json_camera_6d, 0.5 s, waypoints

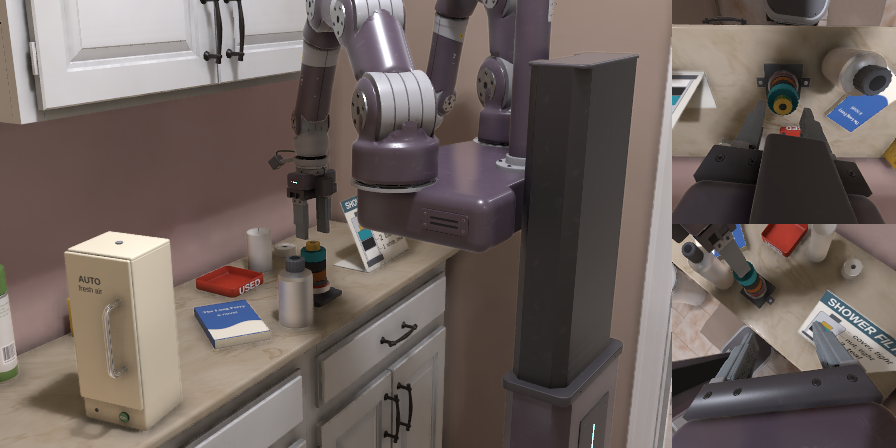R 103 -82 1686, -52 85 10, -26 -27 93, 77. L -47 12 1584, 1 96 28, -69 21 -70, 50. Base. Camera 614, -1 -96 -29
{"right": {"position": [0.103, -0.082, 1.686], "rotation": [-0.815, -0.452, -0.362, -0.261, -0.272, 0.926], "gripper": 0.077}, "left": {"position": [-0.047, 0.012, 1.584], "rotation": [0.728, 0.183, -0.661, -0.685, 0.208, -0.698], "gripper": 0.050}, "base": [0.000, 0.000, 0.000]}

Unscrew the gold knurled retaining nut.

{"right": {"position": [0.103, -0.082, 1.687], "rotation": [-0.815, -0.452, -0.362, -0.261, -0.272, 0.926], "gripper": 0.077}, "left": {"position": [-0.047, 0.038, 1.592], "rotation": [0.515, 0.233, -0.825, -0.857, 0.156, -0.491], "gripper": 0.022}, "base": [0.000, 0.000, 0.000]}
